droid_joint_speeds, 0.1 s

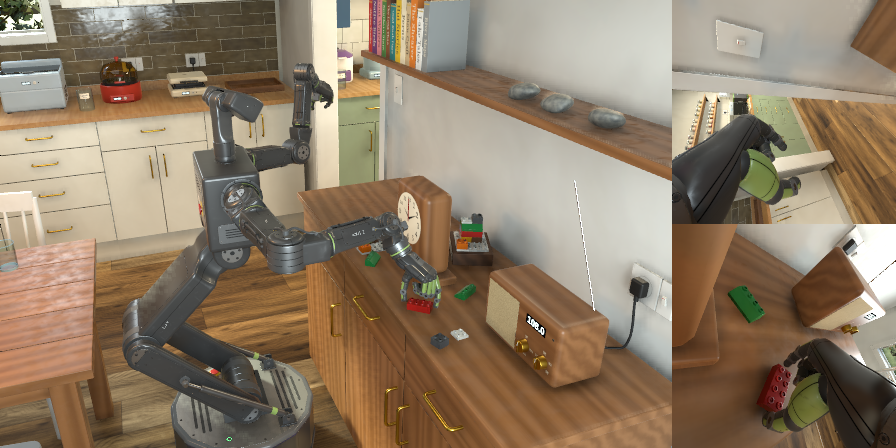R joints 121 86 -122 105 56 -75 63, 437 -533 27, -8 -8 -99, 75 -66 -1, 48, tips 15 4 125, 15 90 126, 6 43 74, -10 40 66, -22 40 59. L joints 79 24 12 87 -23 -115 -55, 481 539 304, -8 61 -79, -99 -12 1, 26, tips 15 -18 124, 15 -75 126, 7 -43 74, -10 -40 66, -22 -39 59. Torso joints 331. Base. Camera -191 -1800 888, 27 87 -41, 95 -31 -2

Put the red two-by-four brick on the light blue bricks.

[-0.02, -0.01, -0.01, -0.01, -0.01, 0.02, 0.02, 0.55, 0.000, 0.014, 0.000, 0.000, 0.000, 0.000, 0.000, 0.000, 0.000, 0.000, 0.000, 0.000, 0.000, 0.000, 0.000, 0.00, 0.00, 0.00, 0.00, 0.00, 0.00, 0.00, 0.73, 0.000, 0.000, 0.000, 0.000, 0.000, 0.000, 0.000, 0.000, 0.000, 0.000, 0.000, 0.000, 0.000, 0.000, 0.000, 0.000, 0.000, 0.000, 0.00]
